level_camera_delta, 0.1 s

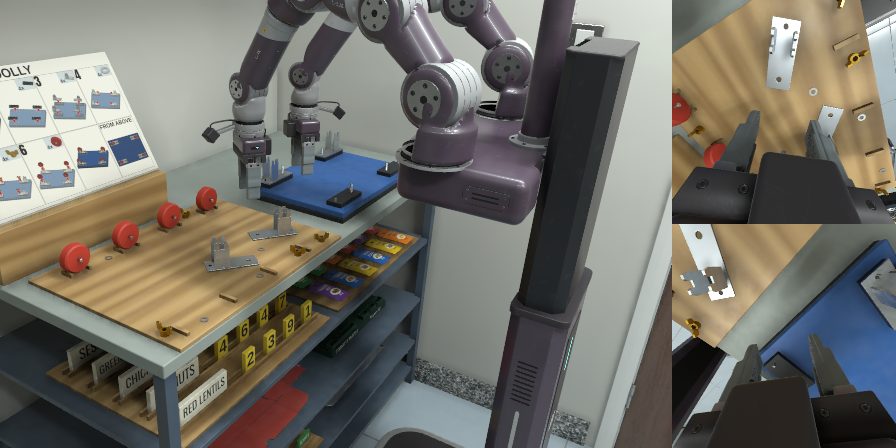R -59 497 1430, 0 100 1, -41 -1 91, 57. L -167 497 1259, 0 100 0, 38 0 -92, 55. Base. Camera 634, 2 42 91, 100 -5 0

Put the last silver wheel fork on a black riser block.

R500500500500500500500 L500500500500500500500 B487550499
